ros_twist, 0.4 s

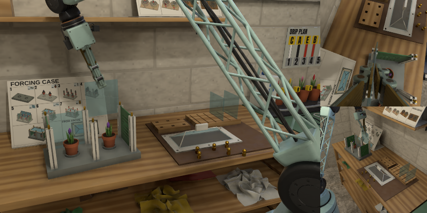R 826 -173 287, -20 -29 -94, -83 56 0, 2. Camera 74 658 550, 47 -83 -32, -87 -49 1

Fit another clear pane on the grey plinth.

twist: {linear: {x: 0.000, y: 0.000, z: -0.162}, angular: {x: 0.00, y: 0.00, z: 0.00}}
gripper: {position: 0.000}
